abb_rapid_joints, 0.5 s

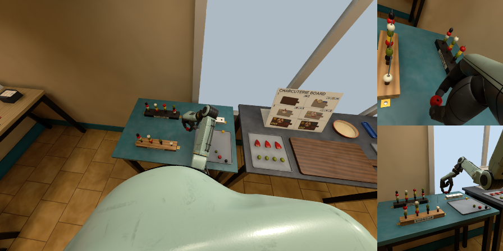R joints 35 18 90 35 -93 -52, 579 -190 147, -6 11 -99, 90 44 0, 9, tips 20 35 148, 22 73 150, 9 54 76, -14 50 69. Torso joints 779. Base. Camera 97 -24 927, 53 -19 -83, -34 -94 0
MoveAbsJ [35.0,18.5,90.0,35.1,-93.4,-51.5], vmax, fine, tool0;
g_MoveTo 9.0;
Set_thumb [19.6,35.4,148.0];
Set_index [21.5,73.3,149.7];
Set_middle [8.5,53.6,76.5];
Set_ring [-13.7,50.0,68.6];
Set_torso [778.8];
Set_base [0.0,0.0,0.0];

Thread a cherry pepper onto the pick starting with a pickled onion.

MoveAbsJ [25.6,11.3,106.6,32.9,-96.8,-38.8], vmax, fine, tool0;
g_MoveTo 0.0;
Set_thumb [20.4,47.4,144.4];
Set_index [22.7,62.4,146.2];
Set_middle [8.5,53.8,76.0];
Set_ring [-13.7,52.0,67.6];
Set_base [-0.1,0.0,0.0];
